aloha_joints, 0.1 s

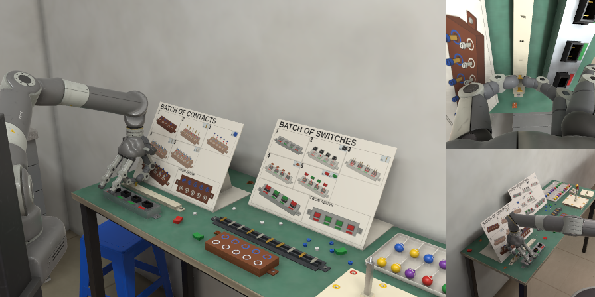R joints -22 65 -64 81 33 89 146, 671 -140 29, -5 4 -100, -78 63 7, 6, tips 0 -16 158, 30 122 160, 0 12 160, -30 121 160. Torso joints 685. Base. Camera -936 -588 760, 93 8 -35, 8 -100 -1
[-0.388, 1.137, -1.110, 1.414, 0.576, 1.547, 2.541, 0.04, 0.000, -0.016, 0.158, 0.030, 0.122, 0.160, 0.000, 0.012, 0.160, -0.030, 0.121, 0.160, 0.685, 0.000, 0.000, 0.000]

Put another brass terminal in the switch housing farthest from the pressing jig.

[-0.389, 1.130, -1.113, 1.412, 0.567, 1.554, 2.541, 0.02, 0.000, -0.015, 0.157, 0.030, 0.121, 0.160, 0.000, 0.012, 0.159, -0.030, 0.116, 0.164, 0.685, 0.000, 0.000, 0.000]
